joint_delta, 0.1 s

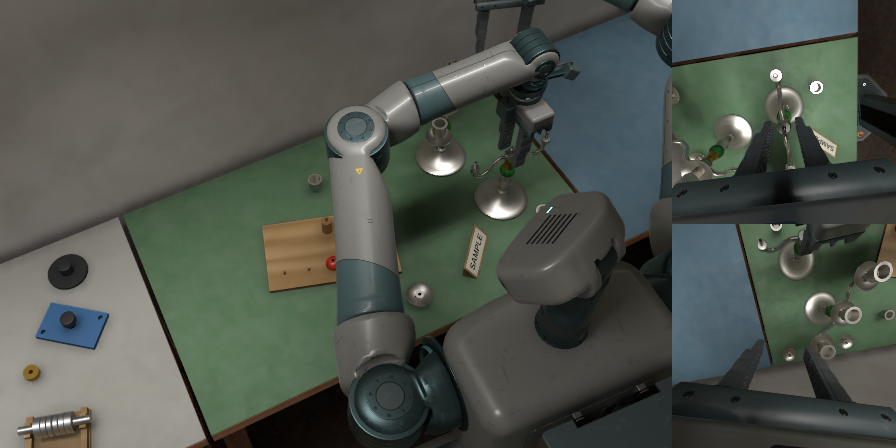R joints 108 37 -96 74 -78 99 -126, 703 -293 247, 0 0 -100, 28 96 0, 67. L joints 97 -13 -85 76 95 -95 3, 514 -228 159, 0 0 -100, -100 -6 0, 38. Torso joints 684. Base. Camera -280 407 1388, 53 -17 -83, -38 -92 -5

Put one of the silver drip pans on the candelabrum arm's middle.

R497450502458504500531500 L532506518495528480520500 B500500500
